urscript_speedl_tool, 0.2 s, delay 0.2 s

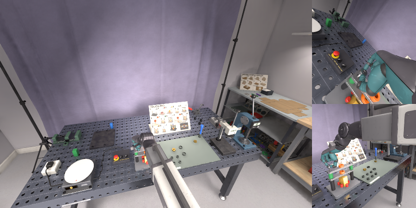R -145 703 655, -9 99 10, -54 -13 83, 2, tips 18 31 105, 19 62 105, 7 32 70, -8 29 64, -17 31 57. Base. Camera 1720, 0 47 88, 100 0 0

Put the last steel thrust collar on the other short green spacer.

speedl(in_tool([-0.004, -0.007, 0.062, 0.00, 0.00, 0.00]), a=5)
rq_move(255)
set_thumb([-0.001, -0.015, 0.007])
set_index([0.001, 0.005, 0.001])
set_middle([0.000, 0.000, 0.000])
set_ring([0.000, 0.000, 0.000])
set_little([0.000, 0.000, 0.000])
set_base([0.000, 0.000, 0.00])
